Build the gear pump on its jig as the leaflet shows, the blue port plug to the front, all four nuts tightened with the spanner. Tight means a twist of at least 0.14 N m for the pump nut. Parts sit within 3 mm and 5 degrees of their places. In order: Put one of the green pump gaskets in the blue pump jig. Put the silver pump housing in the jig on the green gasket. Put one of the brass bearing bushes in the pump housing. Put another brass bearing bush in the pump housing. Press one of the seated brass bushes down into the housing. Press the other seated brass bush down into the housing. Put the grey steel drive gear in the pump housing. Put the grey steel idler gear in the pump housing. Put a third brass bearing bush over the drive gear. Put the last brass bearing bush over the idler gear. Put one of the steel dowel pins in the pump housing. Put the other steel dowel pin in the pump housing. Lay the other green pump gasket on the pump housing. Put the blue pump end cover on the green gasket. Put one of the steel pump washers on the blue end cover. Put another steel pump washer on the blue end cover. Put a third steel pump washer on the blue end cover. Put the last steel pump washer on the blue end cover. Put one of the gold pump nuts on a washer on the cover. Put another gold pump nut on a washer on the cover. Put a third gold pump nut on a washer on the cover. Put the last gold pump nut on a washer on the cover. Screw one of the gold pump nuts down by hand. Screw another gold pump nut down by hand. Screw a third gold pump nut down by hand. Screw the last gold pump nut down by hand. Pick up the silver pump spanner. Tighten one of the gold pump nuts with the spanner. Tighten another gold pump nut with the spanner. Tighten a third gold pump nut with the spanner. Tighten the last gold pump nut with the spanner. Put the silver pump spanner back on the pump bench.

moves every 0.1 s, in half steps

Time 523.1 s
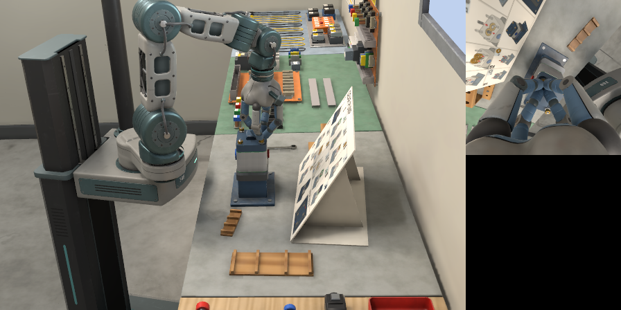C526 R509677641495600507402494521007t500487658i513500658m500513658r488500658e451588607

R500514500506398493500
R500516500501476497500
R500512500497562503500
R500508500494604507500
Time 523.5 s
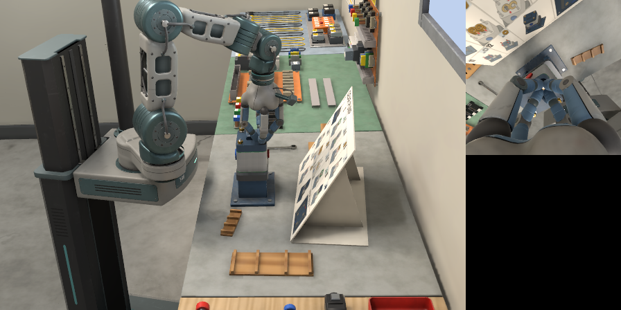C526 R509680641495600507400495501007t500487658i512500658m500513658r488500658e452588608

R498506501495612509500t500502499m500498499
R498506501495614509500r501500499
R498506501495614509500i498500499
R499506503493612509500t500502499m500498499e504506498
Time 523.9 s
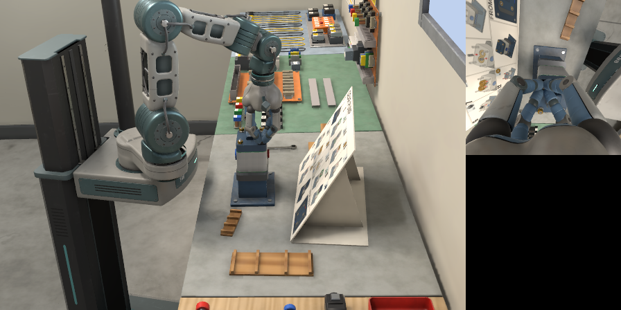C526 R509680641495600507434492574006t500488658i512500658m500513658r488500658e452588608

R499506503493612509500
R498506501495612509500
R499506503495614509500t500503499m500497499r502500499
R499504503495614509500
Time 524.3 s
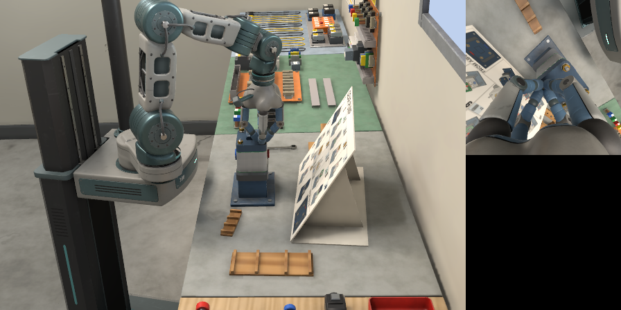C526 R509680641495600507510494599006t500488658i513500658m500512658r487500658e452589608

R498506501494612507500i497500499r503500499
R499506503495612509500
R499506503495614509500
R499506503495614509500
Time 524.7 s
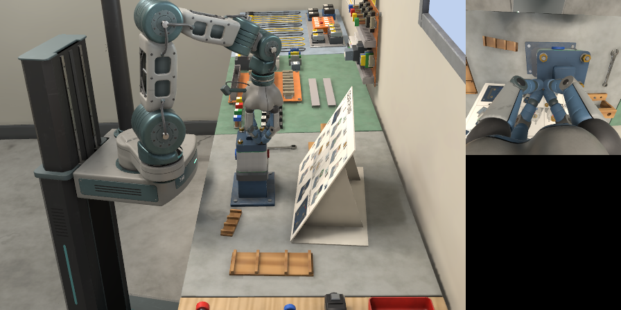C526 R509680641495600507580500560005t500488658i512500658m500512658r487500658e452588608

R499506503495612509500r504500499
R498506501495612509500
R498506501495612509500m500497499
R499506503495614509500t500503498i497500498
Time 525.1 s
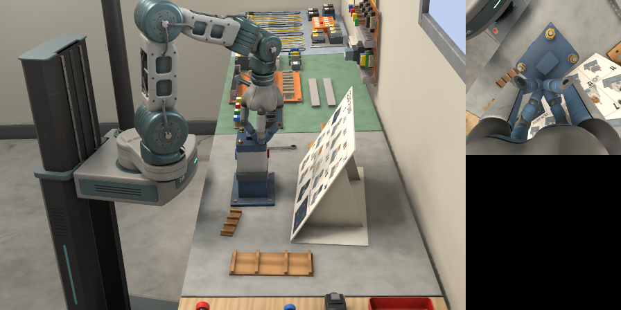C526 R509680641495600507598506482005t500488658i512500658m500512658r487500658e452588608

R499506503495614509500r505500498
R499506503494612507500
R499506503494612507500m500496498
R499506503495614509500t500502500i497500499
